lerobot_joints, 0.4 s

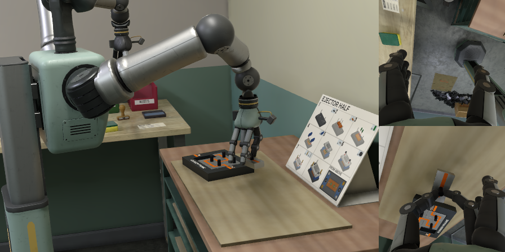R joints 118 28 -123 97 -68 21 -53, 560 -177 114, 1 -2 -100, -87 -49 0, 6, tips 0 -14 144, 23 82 144, 0 9 146, -23 78 145. L joints 4 143 -15 102 -67 49 -166, 375 552 309, 0 0 -100, 0 -100 0, 126, tips 0 76 145, 23 -74 147, 0 -74 147, -23 -74 147. Torso joints 737. Base. Camera -217 -1640 616, 36 90 -24, 92 -38 -6
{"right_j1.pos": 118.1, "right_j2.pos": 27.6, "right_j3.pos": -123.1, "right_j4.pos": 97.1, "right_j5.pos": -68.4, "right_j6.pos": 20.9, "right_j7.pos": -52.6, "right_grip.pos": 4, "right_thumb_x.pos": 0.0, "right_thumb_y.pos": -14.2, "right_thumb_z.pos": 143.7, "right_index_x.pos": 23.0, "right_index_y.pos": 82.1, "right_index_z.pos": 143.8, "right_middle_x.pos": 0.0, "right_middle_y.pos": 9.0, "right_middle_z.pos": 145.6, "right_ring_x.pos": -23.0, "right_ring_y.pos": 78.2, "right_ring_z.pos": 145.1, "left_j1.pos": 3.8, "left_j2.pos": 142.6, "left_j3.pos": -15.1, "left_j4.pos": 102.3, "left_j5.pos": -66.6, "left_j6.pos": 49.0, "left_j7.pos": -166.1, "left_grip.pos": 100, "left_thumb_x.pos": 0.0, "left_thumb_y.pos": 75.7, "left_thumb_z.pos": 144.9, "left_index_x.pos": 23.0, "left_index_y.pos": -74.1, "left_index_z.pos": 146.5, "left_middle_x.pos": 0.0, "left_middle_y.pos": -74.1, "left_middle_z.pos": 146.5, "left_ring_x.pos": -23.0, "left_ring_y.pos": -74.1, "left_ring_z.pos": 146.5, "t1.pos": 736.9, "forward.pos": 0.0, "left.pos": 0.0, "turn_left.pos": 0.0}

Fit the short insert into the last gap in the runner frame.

{"right_j1.pos": 118.6, "right_j2.pos": 14.5, "right_j3.pos": -122.2, "right_j4.pos": 96.1, "right_j5.pos": -64.2, "right_j6.pos": 24.0, "right_j7.pos": -71.6, "right_grip.pos": 0, "right_thumb_x.pos": 0.0, "right_thumb_y.pos": 1.5, "right_thumb_z.pos": 136.5, "right_index_x.pos": 23.0, "right_index_y.pos": 81.7, "right_index_z.pos": 144.0, "right_middle_x.pos": 0.0, "right_middle_y.pos": -15.2, "right_middle_z.pos": 132.2, "right_ring_x.pos": -23.0, "right_ring_y.pos": 78.2, "right_ring_z.pos": 144.9, "left_j1.pos": 3.9, "left_j2.pos": 142.5, "left_j3.pos": -15.1, "left_j4.pos": 102.4, "left_j5.pos": -66.5, "left_j6.pos": 48.9, "left_j7.pos": -166.1, "left_grip.pos": 100, "left_thumb_x.pos": 0.0, "left_thumb_y.pos": 75.7, "left_thumb_z.pos": 144.9, "left_index_x.pos": 23.0, "left_index_y.pos": -74.1, "left_index_z.pos": 146.5, "left_middle_x.pos": 0.0, "left_middle_y.pos": -74.1, "left_middle_z.pos": 146.5, "left_ring_x.pos": -23.0, "left_ring_y.pos": -74.1, "left_ring_z.pos": 146.5, "t1.pos": 737.5, "forward.pos": 0.0, "left.pos": 0.1, "turn_left.pos": 0.0}
